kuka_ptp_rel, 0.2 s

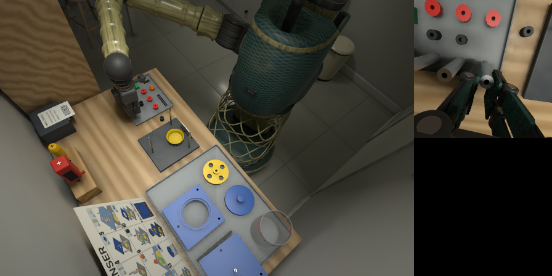R joints 114 65 78 119 104 94 -104, 616 -316 77, -1 0 -100, 39 92 0, 17. Torso joints 473. Camera 916 192 879, -42 -22 -88, -60 80 9

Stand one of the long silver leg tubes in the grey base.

GRIP(0.0)
